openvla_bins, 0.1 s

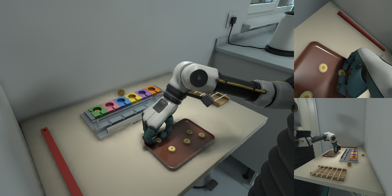R 31 133 585, -2 85 53, -84 27 -47, 6, tips 18 30 106, 18 60 108, 6 43 71, -10 40 63, -22 39 57. Base. Camera 425, 2 -85 -53

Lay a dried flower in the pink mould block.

128 127 127 128 128 128 10 128 128 128 128 128 128 128 128 128 128 128 128 128 128 128 128 128 128
